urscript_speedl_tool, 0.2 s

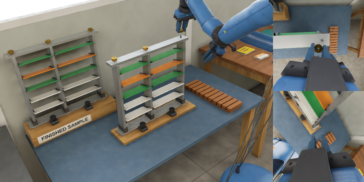R 350 712 1461, -53 81 27, -14 -40 90, 20. L 209 539 1504, -12 95 30, 92 -1 38, 28. Base. Camera 1074, -4 52 85, 100 7 0

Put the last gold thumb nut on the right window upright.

speedl(in_tool([0.000, 0.000, 0.000, 0.00, 0.00, 0.00]), a=5) # right
rq_move(200) # right
speedl(in_tool([0.080, 0.058, 0.040, -0.04, 0.09, 0.15]), a=5) # left
rq_move(254) # left
set_base([0.000, 0.000, 0.00])
